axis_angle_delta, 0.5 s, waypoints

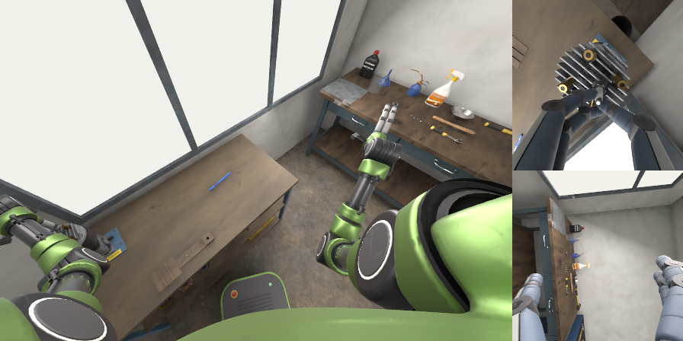R 548 -612 536, 77 -64 0, 0 0 100, 126, tips 0 -87 139, 12 86 140, -12 85 140. L 496 736 288, -3 -4 -100, 42 91 -5, 0, tips 0 6 143, 12 -8 146, -12 3 142. Base. Camera 106 -14 1029, 56 -13 -82, -22 -98 0

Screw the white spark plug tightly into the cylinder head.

right position: -0.1 0.0 0.0; rotation: 0.37 -0.93 0.04 0.1; gripper: 12.6; thumb: 0.0 0.0 0.0; index: 0.0 0.1 -0.1; middle: 0.0 0.0 -0.1
left position: -0.1 0.2 0.3; rotation: 0.08 -0.05 1.00 28.9; gripper: 0.1; thumb: 0.0 0.5 0.1; index: 0.0 -0.5 0.1; middle: 0.0 -0.5 0.1
base: 0.0 0.0 0.0
